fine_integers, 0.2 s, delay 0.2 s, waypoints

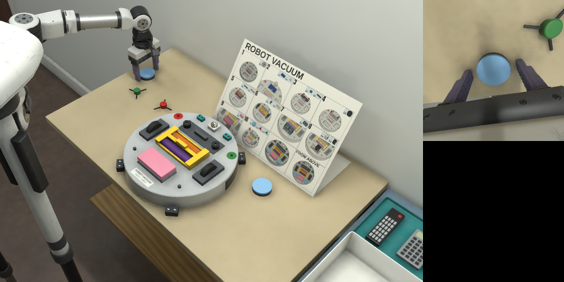R 823 -73 817, 1 0 -100, -94 35 0, 78. Base. Camera -394 -817 1906, 65 26 -72, 37 -93 0
82297,-7326,81730,-17931,25710,-11,7789,0,0,0

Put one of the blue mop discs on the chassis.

82296,-7324,81430,-17921,25711,-32,4589,-2,32,5
